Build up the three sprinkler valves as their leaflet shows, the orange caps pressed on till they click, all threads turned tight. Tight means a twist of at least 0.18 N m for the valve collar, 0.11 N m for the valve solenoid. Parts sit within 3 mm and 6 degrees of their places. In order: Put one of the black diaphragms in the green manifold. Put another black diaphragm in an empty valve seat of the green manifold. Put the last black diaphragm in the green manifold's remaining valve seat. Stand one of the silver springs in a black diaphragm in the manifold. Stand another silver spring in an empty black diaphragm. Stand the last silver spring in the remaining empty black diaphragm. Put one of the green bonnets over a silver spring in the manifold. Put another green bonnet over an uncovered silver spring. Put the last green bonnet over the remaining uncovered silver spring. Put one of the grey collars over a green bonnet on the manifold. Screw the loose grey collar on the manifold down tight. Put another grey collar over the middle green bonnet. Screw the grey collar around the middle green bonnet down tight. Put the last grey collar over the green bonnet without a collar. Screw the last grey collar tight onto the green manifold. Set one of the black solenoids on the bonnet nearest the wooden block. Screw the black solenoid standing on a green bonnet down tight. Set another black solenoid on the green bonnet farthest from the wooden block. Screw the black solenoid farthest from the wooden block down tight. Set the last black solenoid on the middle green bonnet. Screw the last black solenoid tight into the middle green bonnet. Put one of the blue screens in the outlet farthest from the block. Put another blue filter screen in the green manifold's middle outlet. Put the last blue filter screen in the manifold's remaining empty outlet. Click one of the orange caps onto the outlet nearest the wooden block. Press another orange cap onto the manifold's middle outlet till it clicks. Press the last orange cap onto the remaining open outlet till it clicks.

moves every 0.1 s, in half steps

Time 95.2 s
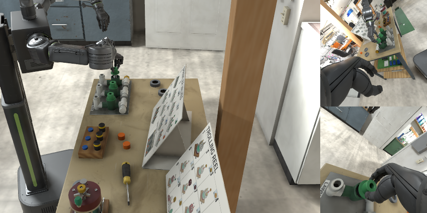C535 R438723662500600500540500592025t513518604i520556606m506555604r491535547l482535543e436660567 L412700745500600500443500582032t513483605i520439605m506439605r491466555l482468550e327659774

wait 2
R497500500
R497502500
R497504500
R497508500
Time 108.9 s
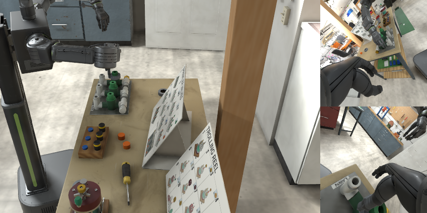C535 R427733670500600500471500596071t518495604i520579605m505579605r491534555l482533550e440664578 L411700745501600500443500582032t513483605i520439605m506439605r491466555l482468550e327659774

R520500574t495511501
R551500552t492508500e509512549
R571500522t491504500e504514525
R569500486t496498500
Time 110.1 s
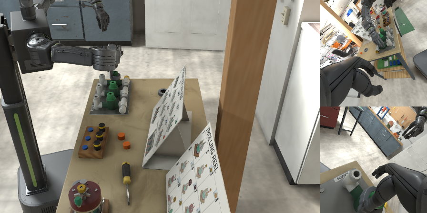C535 R429733667500600500471500596076t517491603i520579605m505579605r491534555l482533550e439665574 L411700745501600500443500582032t513483605i520439605m506439605r491466555l482468550e327659774

R471502573t504509501
R508500573t500508501
R539500558t497506501
R562500531t496504501
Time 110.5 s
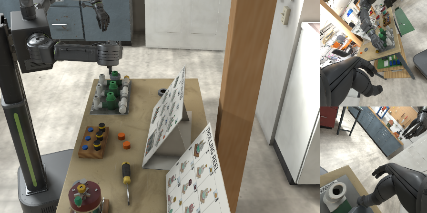C535 R431733678500600500471500596065t523502604i520579605m505579605r491534555l482533550e441666585 L411700746500600500443500582032t513483605i520439605m506439605r491466555l482468550e327659774

R573500499t494501501e500516500
R564500463t492498500e496508472
R546502434t490494499
R514502421t492488499
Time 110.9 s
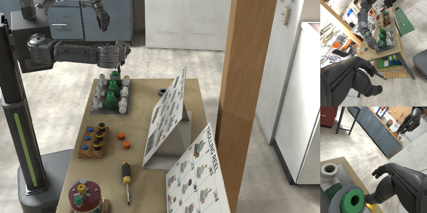C535 R440733674500600500471500596056t509510605i520579605m505579605r491534555l482533550e441667583 L412700746500600500443500582032t513483605i520439605m506439605r491466555l482468550e327659774

R478502419t498485499
R445500440t504486499
R424500469t508491499
R422498508t510498500
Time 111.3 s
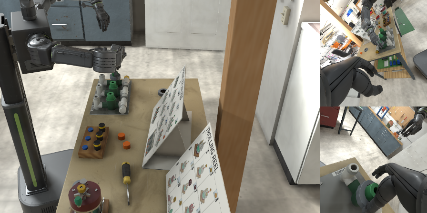C535 R433734665500600500471500596077t508490602i520579605m505579605r491534555l482533550e439667573 L412700745500600500443500582032t513483605i520439605m506439605r491466555l482468550e327659774

R432498542t510503501
R460498568t506506501e519494569
R495500578t500508502e519498576
R529500568t496508501
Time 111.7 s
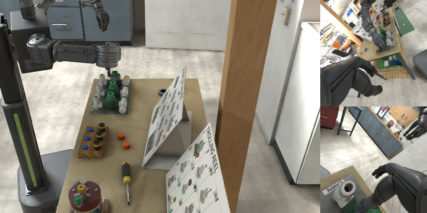C535 R428734675500600500472500596072t523495603i520579605m505579605r491534555l482533550e441666582 L411700745500600500443500582032t513483605i520439605m506439605r491466555l482468550e327659774

R559500551t494508501
R577500514
R579500476t491500500
R559500439t493498500
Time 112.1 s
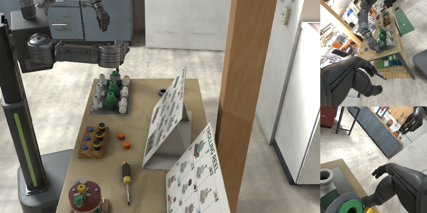C535 R439734678500600500471500596062t513504605i520579605m505579605r491534555l482533550e442668586 L412700746500600500443500582032t513483605i520439605m506439605r491466555l482468550e327659774

R527498416t494495500e483504425
R485500415t498496500e481494424 Le504504501
R449500431t501494500e482488437
R424500462t505495500e490486466
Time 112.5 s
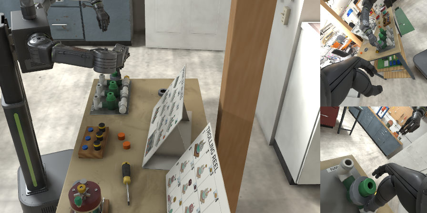C535 R438734666500600500471500596071t504496603i520579605m505579605r491534555l482533550e439668575 L412700745500600500443500582032t513483605i520439605m506439605r491466555l482468550e327659774

R412500495t508499501
R421498534t510504502
R442500566t508508502
R480498582t505511502
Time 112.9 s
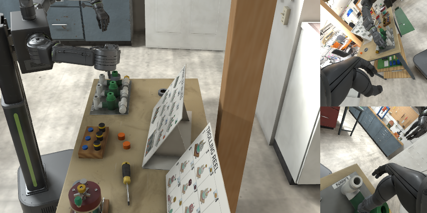C535 R427734670500600500471500596073t517494604i520579605m505579605r491534555l482533550e440667577 L411700745500600500443500582032t513483605i520439605m506439605r491466555l482468550e327660774

R518500583t501511501
R555498560t498508501
R578498530t496503500
R581498488t496498500e499510492
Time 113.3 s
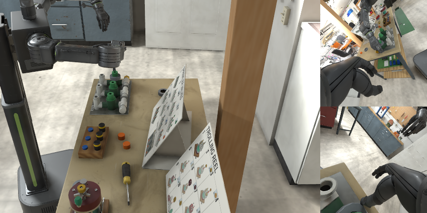C535 R435734680500600499471500596064t515503605i520579605m505579605r491534555l482533550e442669587 L412700746500600500443500582032t513483605i520439605m506439605r491466555l482468550e327660774

R569498449t497496500 Le503494500
R538498424
R501498411t500495499
R460500419t502494499
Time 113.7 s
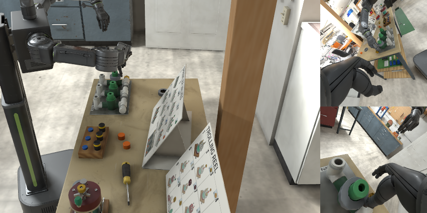C535 R441734669500600500471500596064t506503604i520579605m505579605r491534555l482533550e440669579 L412700746500600500443500582032t513483605i520439605m506439605r491466555l482468550e327659774

R428500440t506493499
R440498461t510495500
R481498471t511500501
R516498482t508502501
